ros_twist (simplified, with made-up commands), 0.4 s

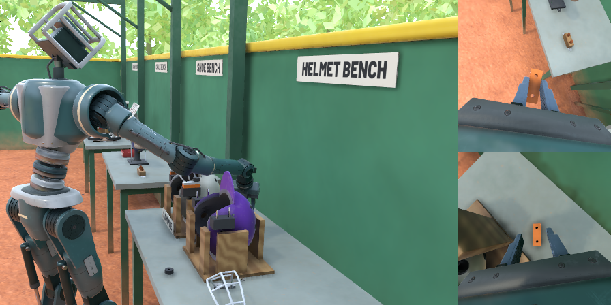R 578 -454 95, 44 22 -87, 43 -90 -1, 47. L 460 499 321, 50 30 -81, 51 -86 -1, 23. Base. Camera -899 -1474 640, 79 59 -18, 61 -79 3

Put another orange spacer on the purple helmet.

right_twist: {linear: {x: 0.005, y: -0.001, z: -0.042}, angular: {x: 0.00, y: 0.00, z: 0.03}}
right_gripper: {position: 0.047}
left_twist: {linear: {x: 0.000, y: 0.000, z: 0.000}, angular: {x: 0.00, y: 0.00, z: 0.00}}
left_gripper: {position: 0.011}
cmd_vel: {linear: {x: 0.000, y: 0.000}, angular: {z: 0.000}}
